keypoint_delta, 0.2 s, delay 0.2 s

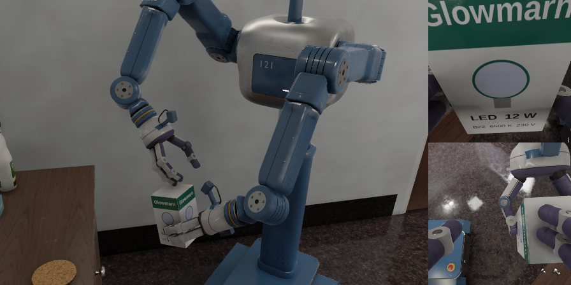R -50 437 823, 64 69 -34, -47 -1 -88, 72, tips 0 -45 145, 12 44 147, -12 44 146. L -52 547 747, -75 53 39, 51 11 85, 67, tips 0 45 146, 12 -40 147, -12 -38 147. Camera 677, 2 40 92, 100 -4 0

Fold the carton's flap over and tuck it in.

R496493501504499510496500494t500493500i500507500m500509500 L500499500492499488507502513t500492500i500507499m500504500
